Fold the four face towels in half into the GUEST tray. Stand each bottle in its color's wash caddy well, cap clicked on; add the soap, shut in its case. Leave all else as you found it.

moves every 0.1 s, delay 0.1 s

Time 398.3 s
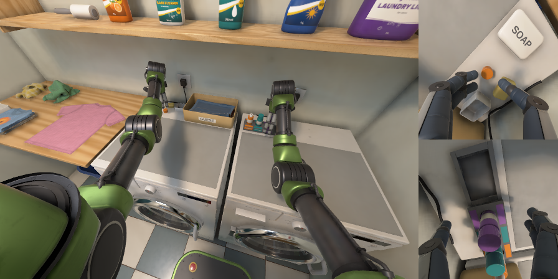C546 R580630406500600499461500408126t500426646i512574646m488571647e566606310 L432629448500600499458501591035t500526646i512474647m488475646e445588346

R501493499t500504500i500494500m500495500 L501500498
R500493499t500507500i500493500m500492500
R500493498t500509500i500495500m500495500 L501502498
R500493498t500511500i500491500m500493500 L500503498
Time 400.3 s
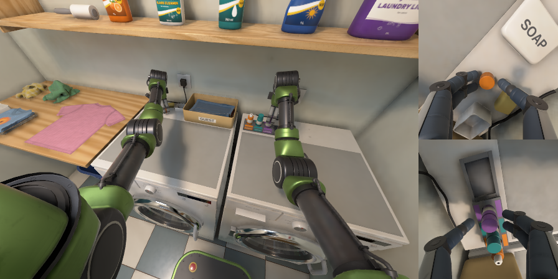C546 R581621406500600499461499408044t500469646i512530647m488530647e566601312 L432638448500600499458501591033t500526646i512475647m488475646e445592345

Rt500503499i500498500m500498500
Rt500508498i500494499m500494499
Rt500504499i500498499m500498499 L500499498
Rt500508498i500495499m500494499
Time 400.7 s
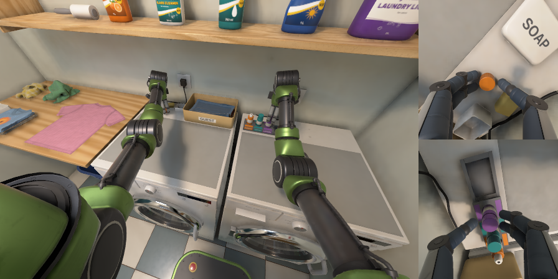C546 R581621406500600499461499408036t500474645i512526647m488526647e566601312 L432639447500600499458501591033t500525646i512475647m488475646e445592345

Rt500498500i500500501m500501500
Rt500502501i500497501m500497501 Lt500495500i500505500m500504500
Rt500502501i500496500m500496500
Rt500503501i500495500 Lt500495500i500506500m500505500
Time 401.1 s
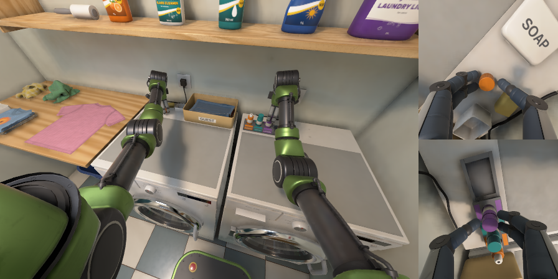C546 R581621406500600499461499408029t500477645i512524647m488523646e566601312 L431639448500600499458501591032t500525646i512476647m488476646e445592345

Rt500505500i500495500m500495500 Lt500495500i500506500m500505500
Rt500505500i500495500m500495500 Lt500495500i500506500m500504500
Rt500500499i500495500m500501500 Lt500495500i500506500m500505500
Rt500499500i500495500 Lt500496499i500503499m500502500
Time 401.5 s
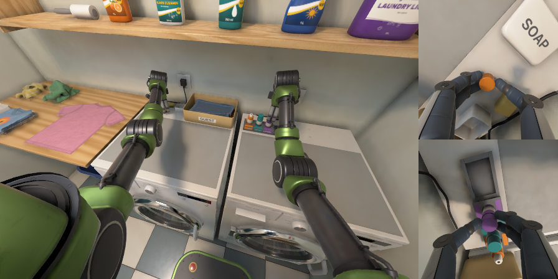C546 R581621406500600499461499408021t500481646i512518647m488520647e566601312 L431639448500600499458501591021t500519646i512482647m488481647e445592345

Rt500507497i500496498m500494498 Lt500489496i500508497m500507498
Rt500515495i500492497m500488497 Lt500483492i500513494m500512495
Rt500513496i500495498m500491498 Lt500482491i500515494m500514494
Rt500512496i500492497m500490497 Lt500482492i500516494m500514495
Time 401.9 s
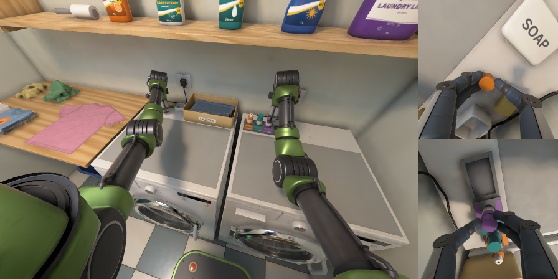C546 R581621406500600499461499408018t500482645i512516646m488519646e566601312 L431639448500600499458501591018t500517645i512483647m488482647e445592345

Rt500512496i500491497m500489496 Lm500514495
hold
hold
R501498499
R500497499
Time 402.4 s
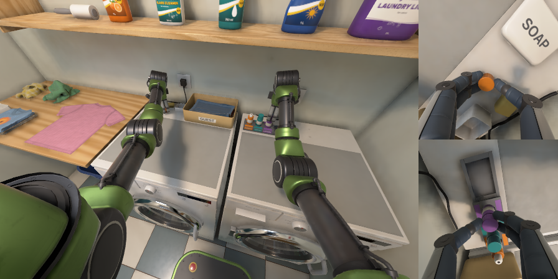C546 R581621406500600499461499408017t500483645i512516647m488519647e566601312 L431639448500600499458501591017t500516644i512483647m488482646e445592345

R500496499
R500496498
R500496498
hold
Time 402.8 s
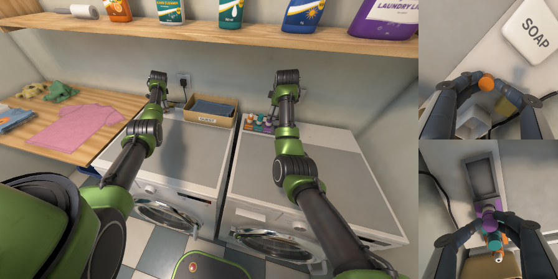C546 R580620406500600499461499408017t500483645i512516647m488519647e566601312 L431639448500600499458501591017t500516644i512483647m488482646e445592345

hold
hold
L501497498
R501500499 L501494498
R501501499 L501492497
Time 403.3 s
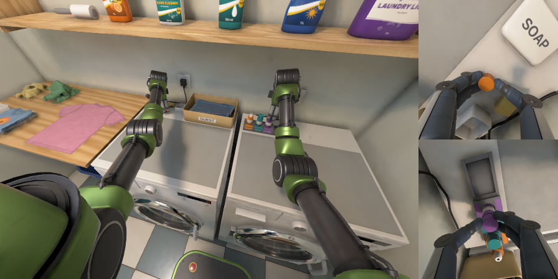C546 R580620406500600499461499408017t500483645i512516647m488519647e566601312 L431639448500600499458501591017t500516644i512483647m488482646e445591345

R501502498 L501490497
R500502498 L501488497
R500502498t500508497i500493497m500491497 L501486498
Rt500503499i500498499m500497499 L501484498
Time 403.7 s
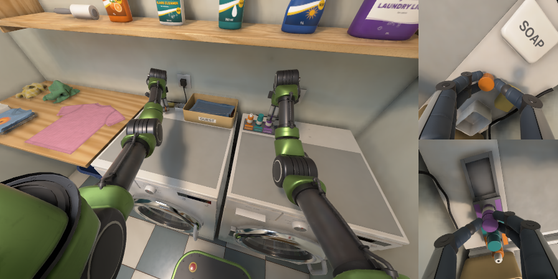C546 R580621406500600499461499408017t500483645i512516647m488519647e566601312 L432636447500600499458501591017t500516644i512483647m488482646e445591345

Rt500499500i500501500m500501500 L502482497t500484494i500517493
Rt500498500i500502500m500502500 L502480497
Rt500497500i500503500m500503500 L503478497
Rt500496500i500504500m500504500 L503477496
